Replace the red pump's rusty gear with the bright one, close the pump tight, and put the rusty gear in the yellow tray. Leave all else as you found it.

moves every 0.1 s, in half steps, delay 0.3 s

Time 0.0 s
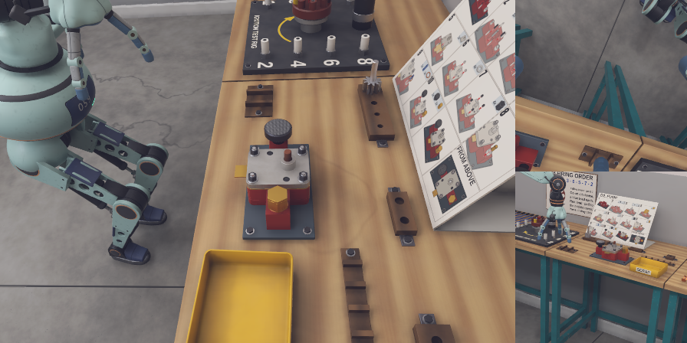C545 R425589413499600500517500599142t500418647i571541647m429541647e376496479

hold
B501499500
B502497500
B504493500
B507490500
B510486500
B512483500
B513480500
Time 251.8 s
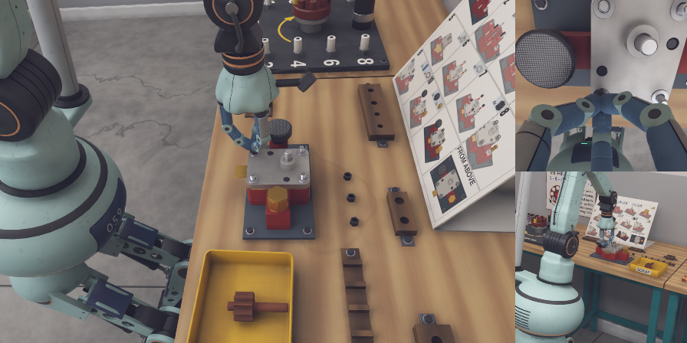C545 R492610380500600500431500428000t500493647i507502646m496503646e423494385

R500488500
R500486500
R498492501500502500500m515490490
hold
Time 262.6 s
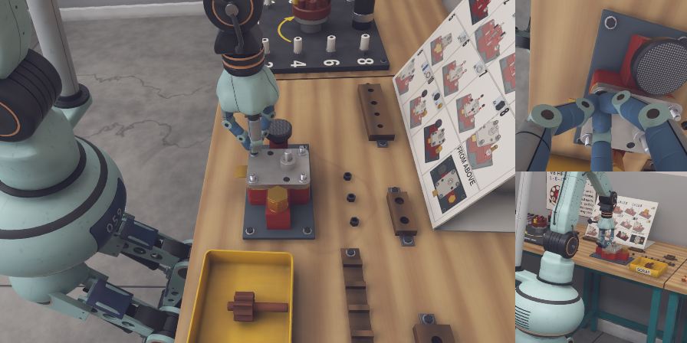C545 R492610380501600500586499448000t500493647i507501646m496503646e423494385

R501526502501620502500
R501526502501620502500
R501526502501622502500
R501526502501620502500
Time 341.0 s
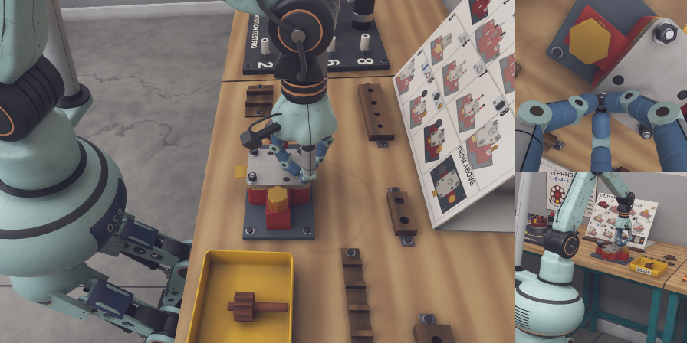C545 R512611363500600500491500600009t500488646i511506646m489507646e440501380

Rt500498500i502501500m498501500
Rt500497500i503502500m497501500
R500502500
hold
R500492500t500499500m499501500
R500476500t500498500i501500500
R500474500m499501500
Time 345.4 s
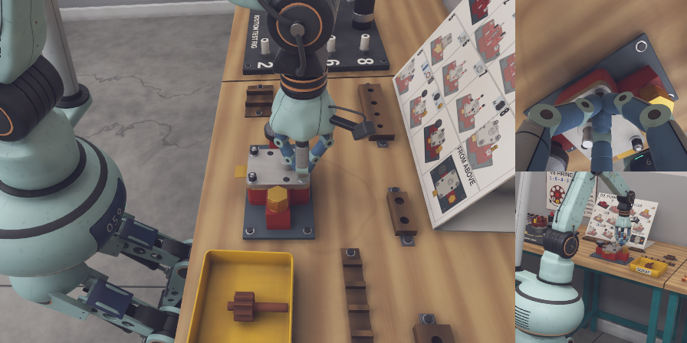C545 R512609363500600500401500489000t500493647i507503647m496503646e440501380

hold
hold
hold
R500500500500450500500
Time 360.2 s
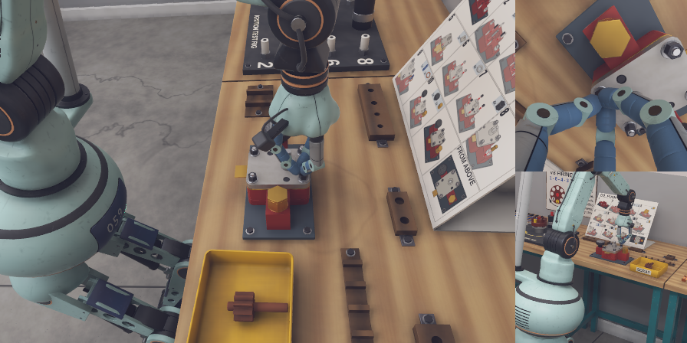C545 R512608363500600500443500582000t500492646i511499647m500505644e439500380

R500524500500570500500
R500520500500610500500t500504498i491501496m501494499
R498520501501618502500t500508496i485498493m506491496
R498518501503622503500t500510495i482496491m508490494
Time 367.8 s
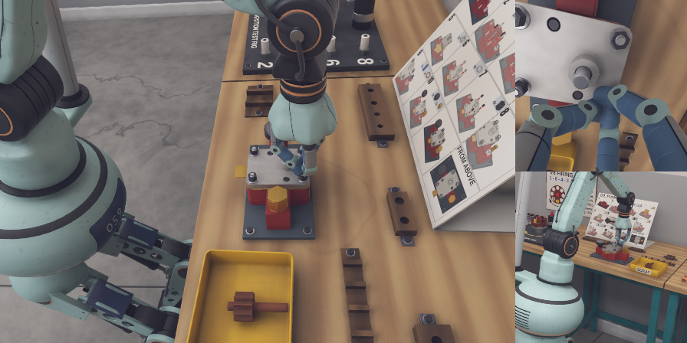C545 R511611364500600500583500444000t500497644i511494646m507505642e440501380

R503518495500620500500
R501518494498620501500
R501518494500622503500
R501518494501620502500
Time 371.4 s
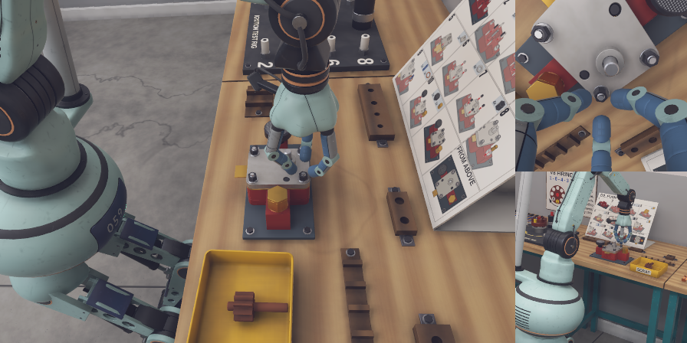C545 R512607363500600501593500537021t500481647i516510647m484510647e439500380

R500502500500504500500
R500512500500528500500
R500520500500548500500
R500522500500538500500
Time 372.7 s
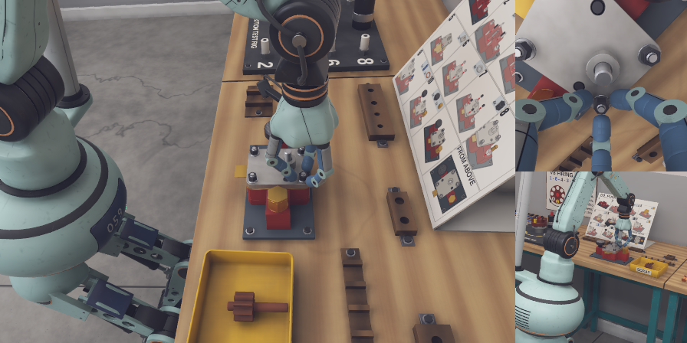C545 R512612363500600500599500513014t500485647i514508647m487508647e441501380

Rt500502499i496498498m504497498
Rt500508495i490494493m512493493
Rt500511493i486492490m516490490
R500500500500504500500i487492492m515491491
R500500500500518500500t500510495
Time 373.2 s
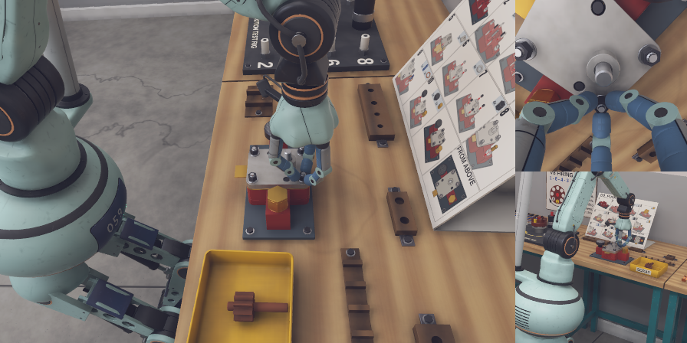C545 R512612363500600500599500513010t500487647i511506647m489507647e441501380

R500500500500532500500
R500500500500540500500i487494492
R500500500500540500500
R500498500500540500500
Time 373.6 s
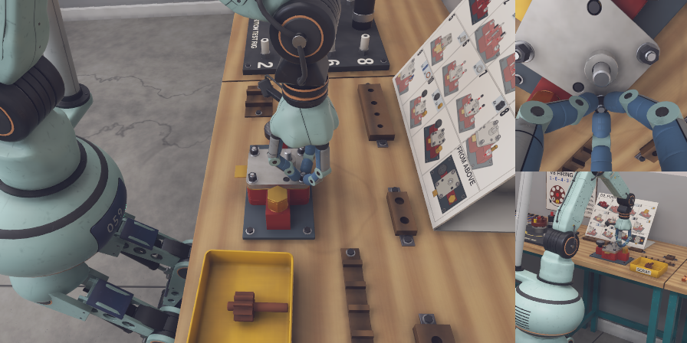C545 R512613363500600500600500500008t500488646i511505646m490507647e441501379

R500498500500540500500
R500500500500540500500m512490492
R500500500501538502500
R500500500501524502500
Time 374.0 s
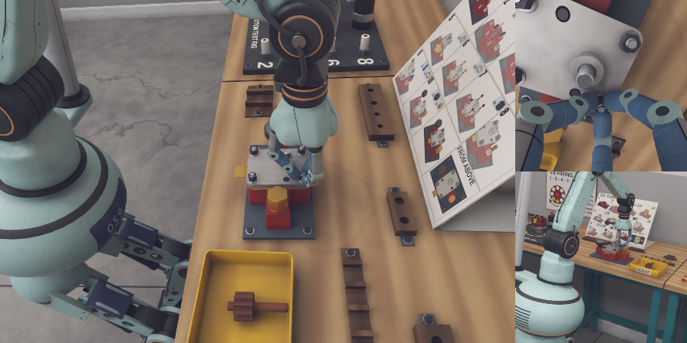C545 R512613363500600500596500473008t500488646i512505646m491507647e441501380

Ri485496492m511489492
Rt500511494i483495491m512487491
Rt500513493i481494489m514486489
Rt500510495i485495492m512490492
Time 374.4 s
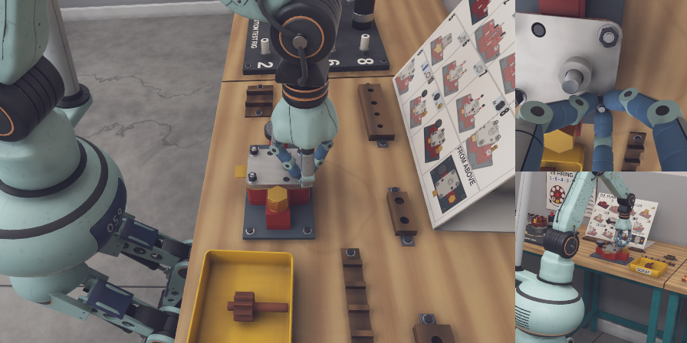C545 R512613363499600501588501452008t500488646i512504646m491508646e441502379

Rt500503499i495498498m504497498
Rt500499500i501500500m499501500
Rt500497500i503501500m497502500
Rt500495500i504502500m496503500
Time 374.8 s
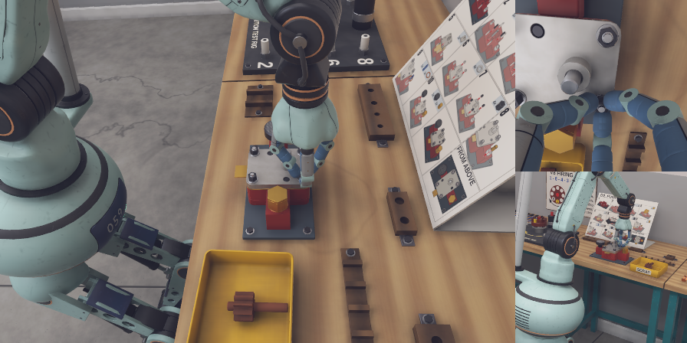C545 R512613363500600501588501452009t500488647i512505646m491507647e441502379

Rm497502500
Ri502502500m496502500
Rm497500500
R500496500t500499500i500502500
R500480500
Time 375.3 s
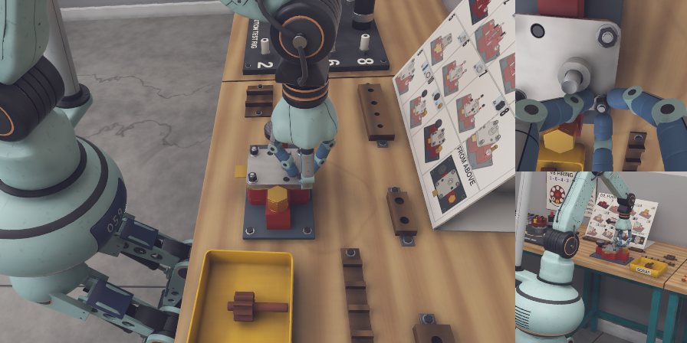C545 R512613363500600501588501452018t500483647i516507646m487510647e441502379

R500466500m499499500
R500474500
hold
hold
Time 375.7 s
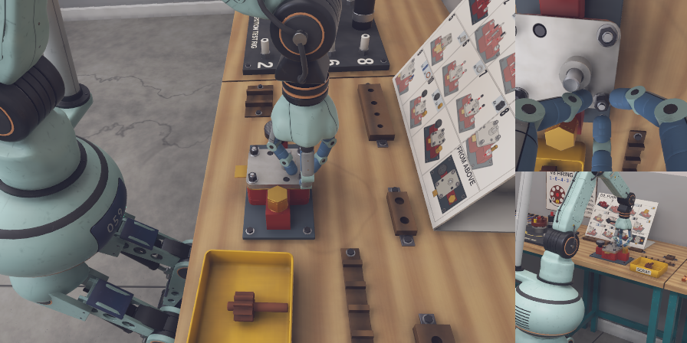C545 R512610363500600501588501452020t500482647i516509646m485510647e439501380

hold
R500504500499462498500
R500506500499424498500
R500506500500410500500
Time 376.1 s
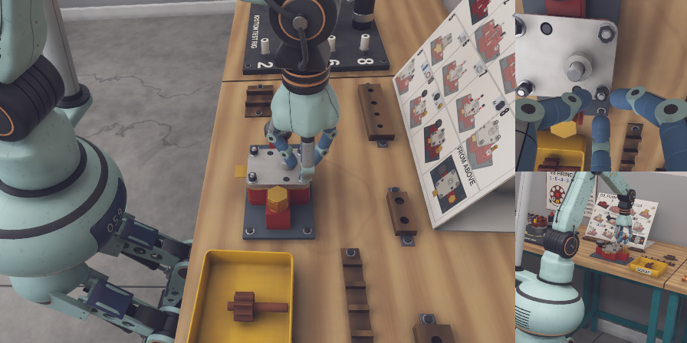C545 R512607363500600501588501452021t500482647i516509646m484509647e439500380

R500508500500408500500
R500508500499410498500
R500510500499412498500
R500514500500432500500
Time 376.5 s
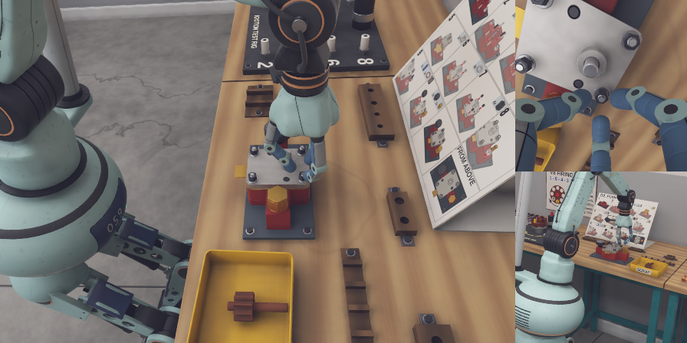C545 R512609363500600500600500504021t500482647i516509646m484509647e439501380

R500518500500454500500
R500514500500476500500
R500504500500492500500
hold
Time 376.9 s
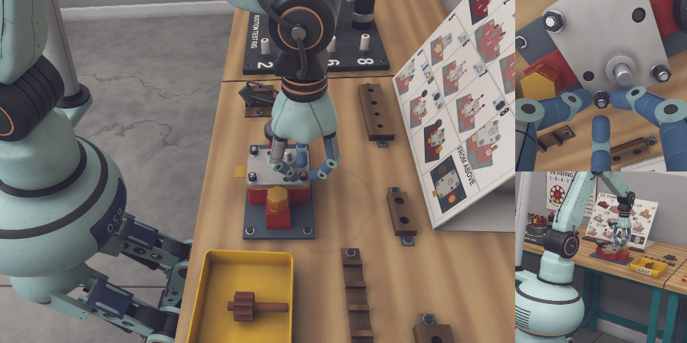C545 R512612363500600500580500561021t500482647i516509646m484509647e441501380

hold
Rt500505500i496498500m505497500
hold
Rt500505500i496498500m505497500
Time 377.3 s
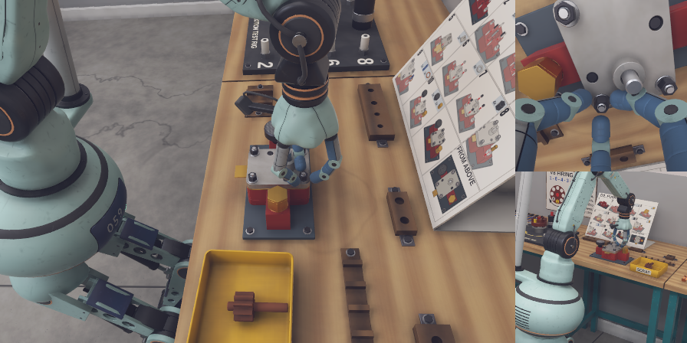C545 R512612363500600500577500563020t500482647i515509646m484509647e441501379

Rt500505500i496497500m505497500
Rt500505500i496497500m501500500
Rt500503498i496497498m505497497
Rt500508495i489494493m513493492
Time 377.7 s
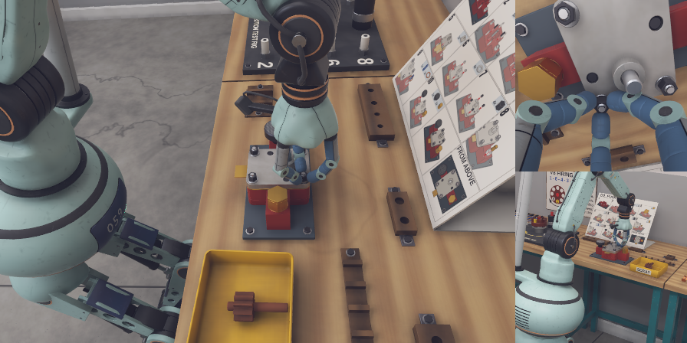C545 R512612363500600500577500563010t500487647i512507647m489506648e441501379

Rt500512492i484491488m518490488
R500500500500504500500t500510495i487493492m514492492
R500500500500518500500
R500500500500534500500i488493493
R500500500500542500500m513492492
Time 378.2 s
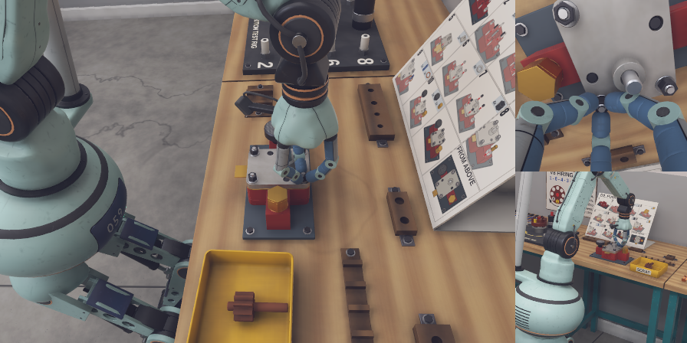C545 R512613363500600500578500562008t500489646i511506646m490506646e441501379

R498500501500544500500
R498500501501544502500i486496493m511490493
R498500501501544502500t500510495i484496492m511489492
R500500503500544500500t500512493i482496490m513487490
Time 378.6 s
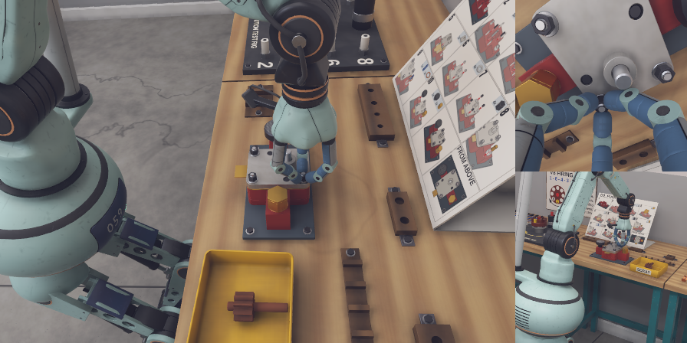C545 R512613363500600500593500537008t500488646i512504646m491508646e441501380

R500500500500490500500t500513493i481495490m513486490
Ri481496490
hold
hold
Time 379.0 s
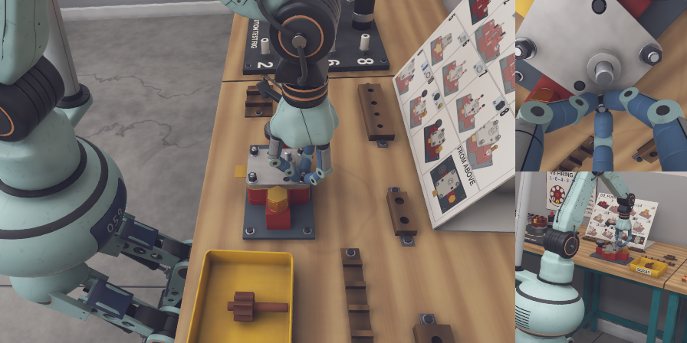C545 R512613363500600500597500524008t500489646i512505646m491507646e441502379

hold
Rt500509495i487496493m510491493
Rt500503499i496499498m503497498
Rt500499500i501501500m499501500
Rt500497500i503502500m497501500
Rt500495500i503502500m496502500
hold
Rm497501500
Ri501501500
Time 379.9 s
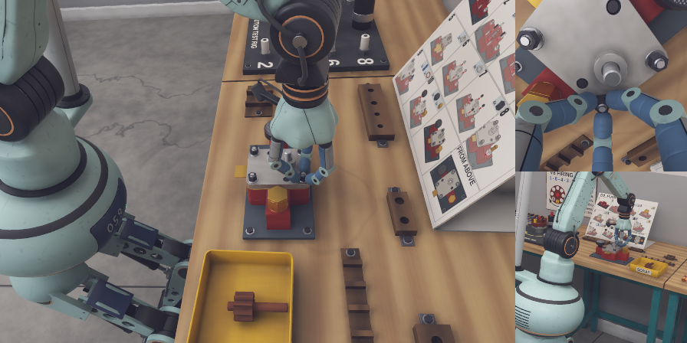C545 R512613363500600500597500525014t500485646i515507646m488508646e441502379

R500496500t500499500i500501500m498500500
R500478500i500501500
R500466500
R498476501
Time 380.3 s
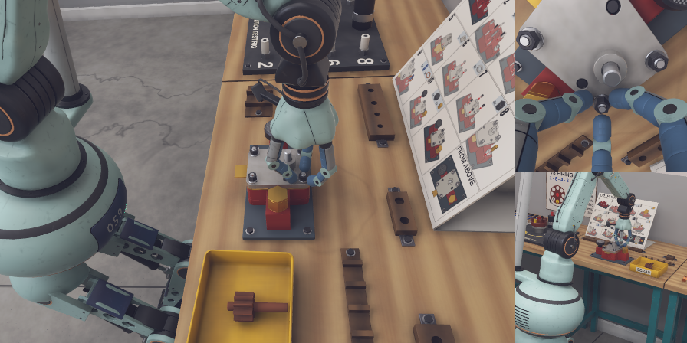C545 R512612363500600500597500525019t500483646i516508646m485509646e441501379

hold
hold
R500498500500496500500
R494478505500474500500
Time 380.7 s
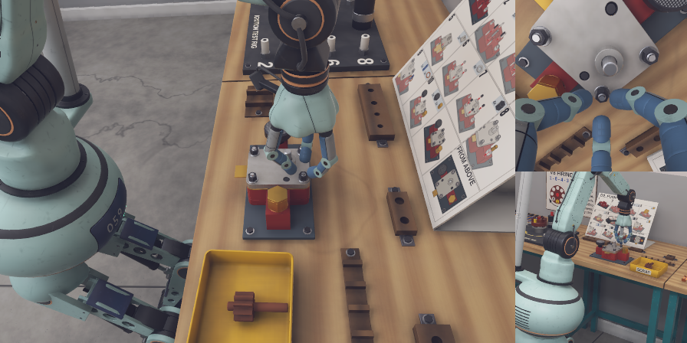C545 R512607363500600500597500525020t500482646i516509646m484509647e439500380

R483458514500450500500
R458466537499430498500
R431486558499416498500
R422502566500412500500
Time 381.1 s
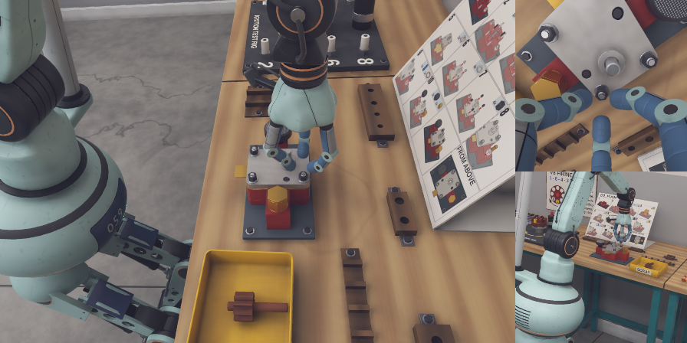C545 R510603365500600500590500543020t500482646i516509646m484509647e435498381

R428510561500416500500
R455526539500430500500
R478536518500448503500
R494526505500474503500
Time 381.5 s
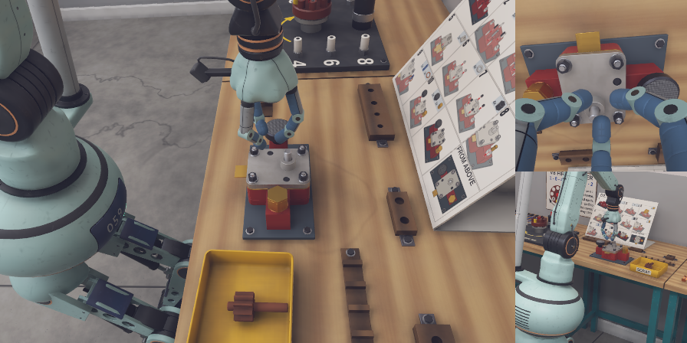C545 R495602377501600500547500588020t500482646i516509646m484509647e421493385

R501508502500492500500
R500500500
hold
R500502500500494500500
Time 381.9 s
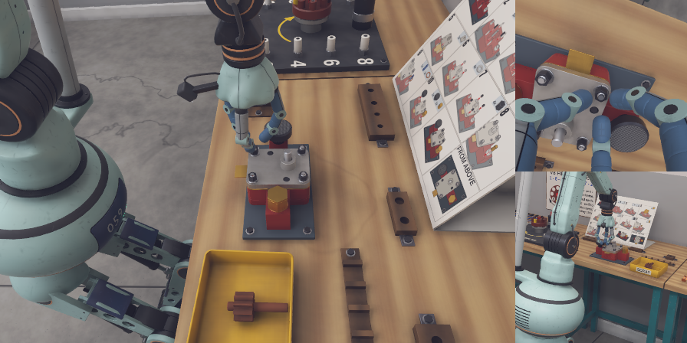C545 R492607380500600500524500597020t500482646i516509646m484509647e421493385

R500508500500460500500
R500516500500426500500
R500522500500430500500
R500526500500452500500
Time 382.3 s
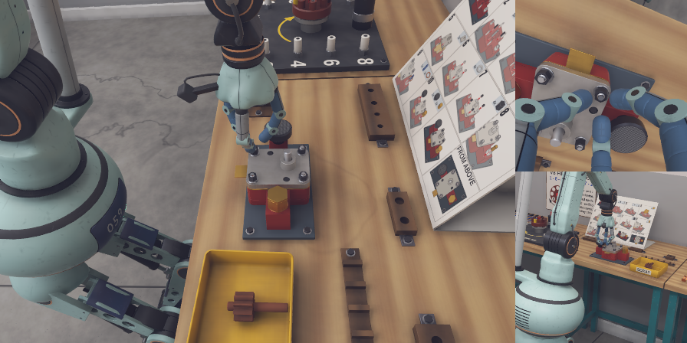C545 R492608380500600500510500599020t500482646i516509646m484509647e422493385

R500516500500476500500
hold
hold
hold
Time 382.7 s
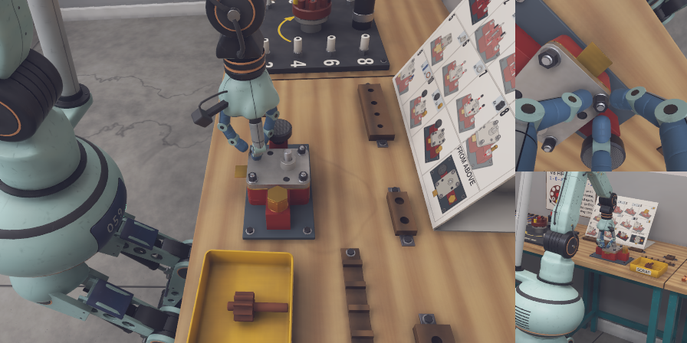C545 R492612380500600500472500596020t500482646i516509646m485509646e424494385

Rt500504500i496498500m503499500
Rm504498500
Rt500504500i496498500
Rt500504500i496498500m504498500
Rt500501500i496498500m504498500
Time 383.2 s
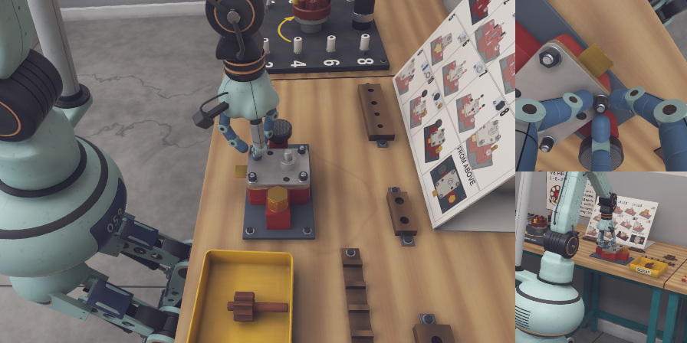C545 R492612380500600500472500596015t500485646i513507646m486508646e425494385

Rt500499500i498499500m499500500
Rt500506497i493496496m507496496
Rt500512494i487492491m514492491
R502500499500504500500t500516492i482490488m519489488
R500500500500518500500
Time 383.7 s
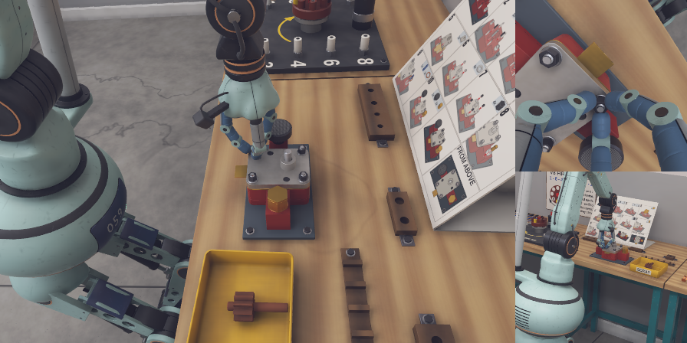C545 R492612380500600500472500596009t500487646i510506647m489506646e425494385

R500500500500534500500
R500500500500542500500
R500500500500544500500m516489489
R500498500500544500500
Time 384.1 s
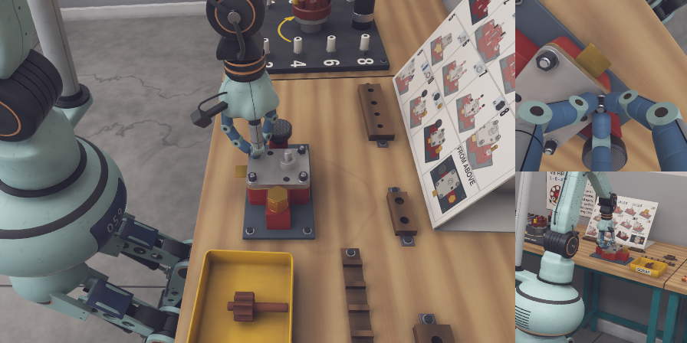C545 R492612380500600500485500599007t500488646i510505646m490506646e425494385

R500500500500544500500
R500500500500544500500
R500498500500544500500
R500500500500544500500
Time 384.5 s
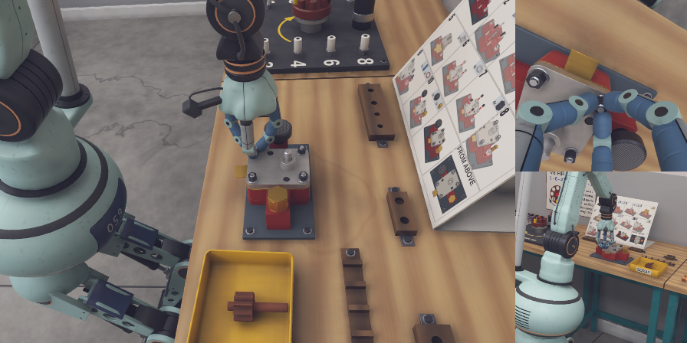C545 R492612380500600500519500598007t500488646i511505646m491507646e425494385

R500500500500544500500i481492488m515487489
R500498500500544500500
R500498500500540500500
R500500500500524500500i480493488m514486489
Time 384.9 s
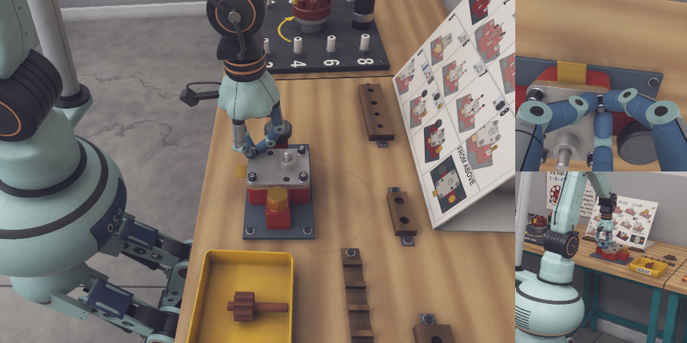C545 R492612380500600499550500586007t500488646i511504646m491507646e425494385

hold
hold
Rt500510495i485495492m511490493
Rt500504499i495498498m504496498
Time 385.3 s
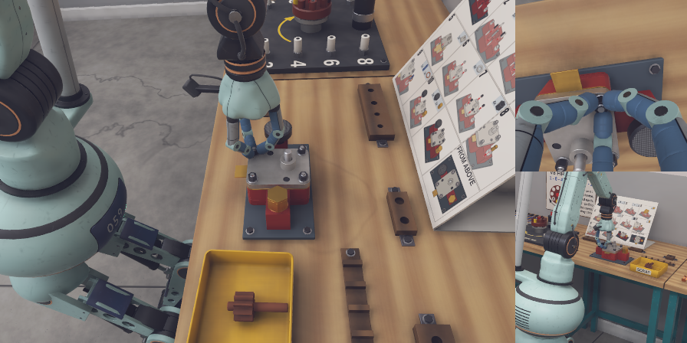C545 R492612380500600499566501575007t500488646i511504646m491507646e425494385

Rt500499500i501500500m499501500
Rt500497500i503501500m498502500
Rt500496499i503502499m496502499
hold
Rt500498500i502502500m497501500
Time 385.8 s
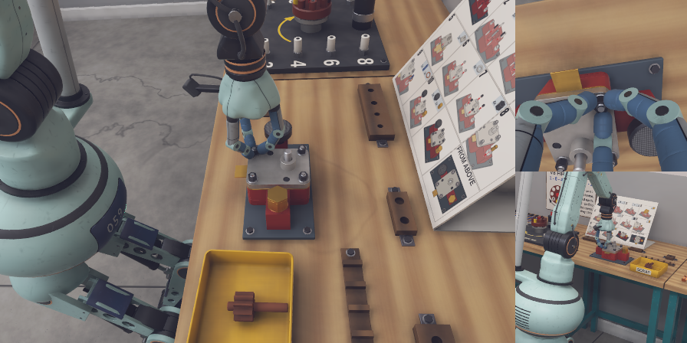C545 R492612380500600499566500575012t500486647i513505647m490509646e425494385

Ri502502501m498500501
R500496500t500499501i501502501m498500501
R500480500
R498466501t500499500i500502500m499500500
R498474501m499500500
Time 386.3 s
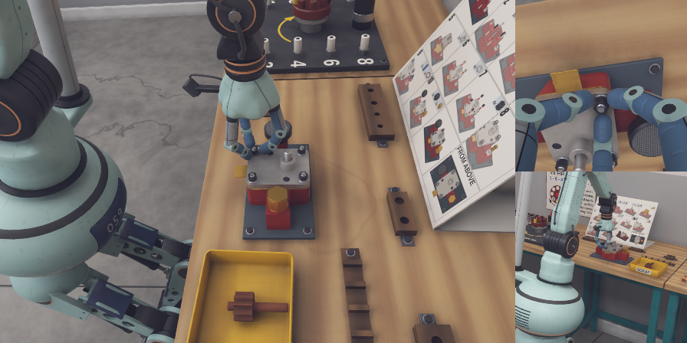C545 R492612380500600499566501575018t500483646i516507646m486510646e425494385

hold
R502500499
hold
R500498497
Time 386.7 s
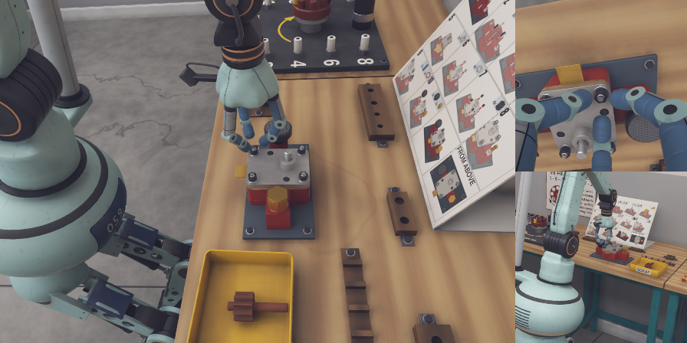C545 R492607380500600499566500575020t500482646i516509647m485510646e421493385

R499492483500490500500
R498488466500480500500
R498492447500474500500
R496498438500474500500
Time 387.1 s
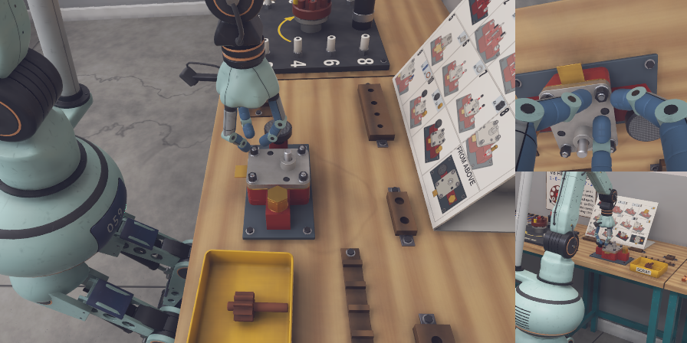C545 R492607379500600499565501576021t500482646i516509647m485510646e421493385

R497506448500476500500
R499512464500480500500
R500508482
hold
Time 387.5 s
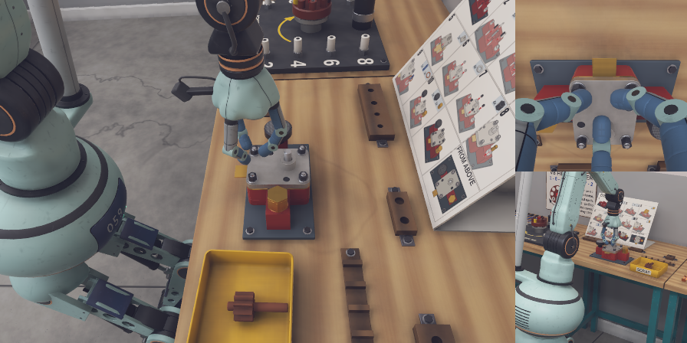C545 R491606368500600500550500587021t500482646i516509647m485510646e422493384

R498500501
hold
R500502500500496500500
R500512500500486500500
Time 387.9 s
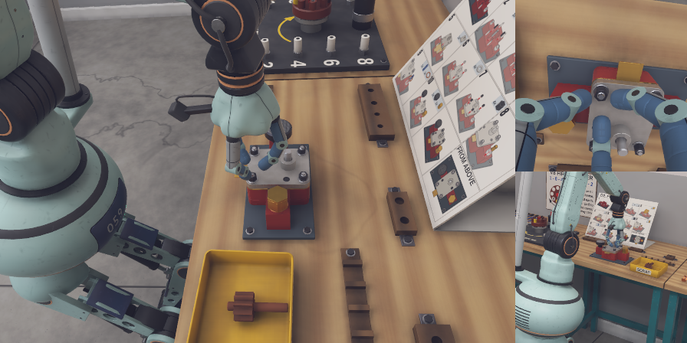C545 R491607364500600500544500590021t500482646i516509647m485510646e423494383

R500522500500476500500
R500524500500480500500
R500520500
R500510500
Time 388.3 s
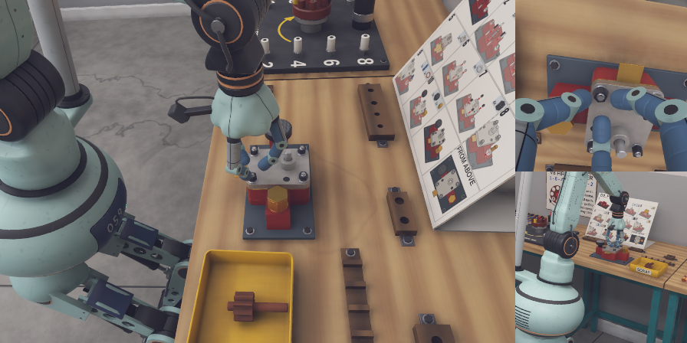C545 R491610364500600500534500594021t500482646i516509647m485510646e424494383

hold
R500500500
hold
Rt500505500i496497500m503497500
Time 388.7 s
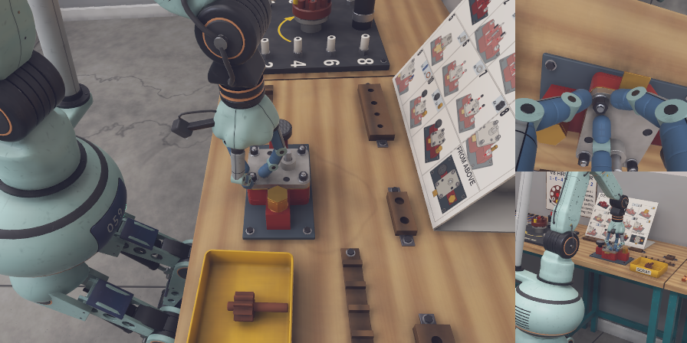C545 R491612364500600500531500595021t500482646i516509647m485510646e426495382

hold
Rt500505500i496497500m504498500
Rt500505500i495498500m504498500
Rt500499500i495498500m504498500
Rt500501500i499500500m501500500
